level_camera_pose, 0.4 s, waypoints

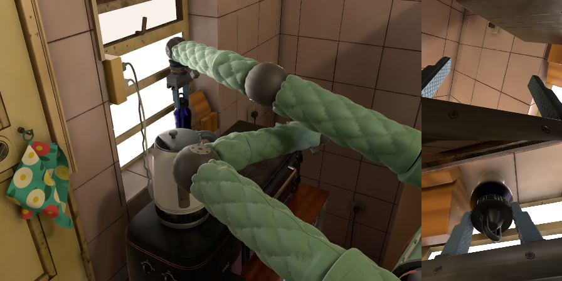R -129 617 1384, 0 100 0, -50 0 -87, 52. L 287 666 1274, -19 34 92, -98 0 -20, 110. Camera 800, -1 50 87, 100 3 0
R468654596500600500450500413052 L572667568481534592402500480110

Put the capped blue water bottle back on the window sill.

R468654596500600499450500413043 L572667569
